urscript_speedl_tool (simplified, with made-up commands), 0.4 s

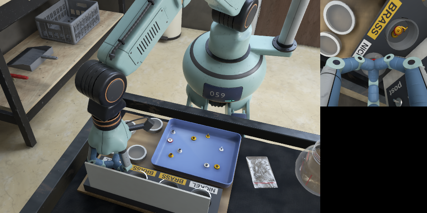R -110 607 473, 1 100 0, -23 0 -97, 0, tips 0 -6 132, 7 4 133, -7 4 133. Base. Camera 668, 0 66 75, 100 0 0

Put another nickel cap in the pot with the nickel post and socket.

speedl(in_tool([-0.035, 0.016, 0.010, 0.00, 0.00, 0.00]), a=5)
rq_move(250)
set_thumb([0.000, 0.004, -0.003])
set_index([-0.002, -0.001, -0.005])
set_middle([0.004, -0.002, -0.005])
set_base([0.000, 0.000, 0.000])
